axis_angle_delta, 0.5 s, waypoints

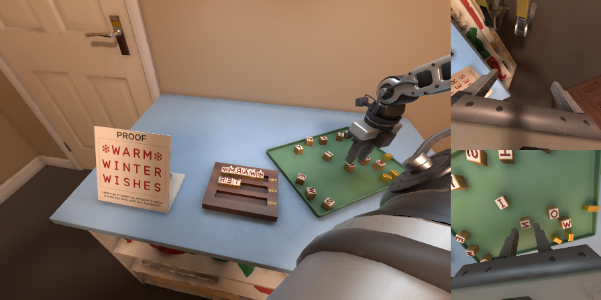R 202 -601 61, 0 0 -100, -36 -93 0, 32. L 283 189 277, 0 0 -100, 0 100 0, 110. Base. Head -37 43. Camera 106 -50 473, 58 -44 -68, -61 -79 0

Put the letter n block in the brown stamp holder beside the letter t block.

right position: 0.1 0.1 -3.0; rotation: -0.24 0.02 0.97 0.4
left position: 0.0 0.0 0.0
base: 0.0 0.0 0.0
